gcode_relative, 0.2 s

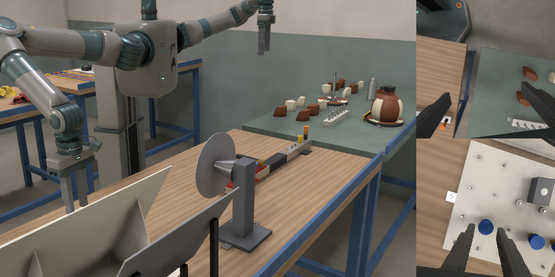R 147 -717 73, -1 0 -100, -17 -98 0, 40. L 446 375 370, 0 0 -100, 0 100 0, 128. Base. Camera 830 -1604 648, -30 89 -33, 95 31 -1

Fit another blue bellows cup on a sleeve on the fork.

T1 G91 G1 X-0.2 Y0.1 Z-2.2
